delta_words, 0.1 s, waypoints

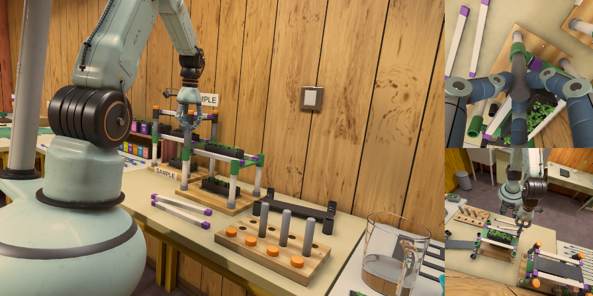R -123 132 1036, -1 100 2, 62 -1 78, 14, tips 0 -14 144, 13 8 145, -12 8 144. Base. Camera 401, 1 19 98, 100 -8 0

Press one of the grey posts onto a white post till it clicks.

R down 8 tipnear 1 close 14t500507497i490494496m509494496 B500500500
